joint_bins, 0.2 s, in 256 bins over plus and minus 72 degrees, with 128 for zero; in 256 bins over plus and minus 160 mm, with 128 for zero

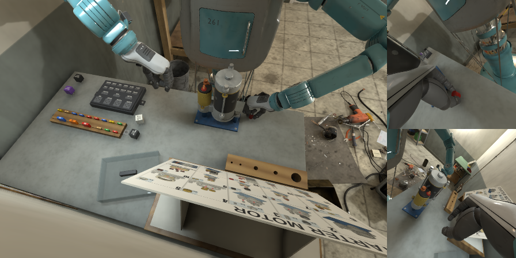R joints 110 44 -95 95 121 -62 -38, 494 -124 262, 0 0 -100, 11 99 0, 10, tips 15 29 124, 16 64 125, 6 44 74. L joints 76 60 -100 114 104 -44 -64, 349 174 18, 0 -4 -100, 20 98 -4, 3, tips 15 -33 124, 16 -60 126, 7 -43 74. Torso joints 293. Base. Camera 847 83 668, -49 -16 -85, -26 97 -4

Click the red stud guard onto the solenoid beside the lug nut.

128 128 128 128 128 128 128 27 128 128 128 128 128 128 128 128 128 129 129 128 129 128 127 129 0 129 122 125 129 134 124 128 128 127 128 128 128 128
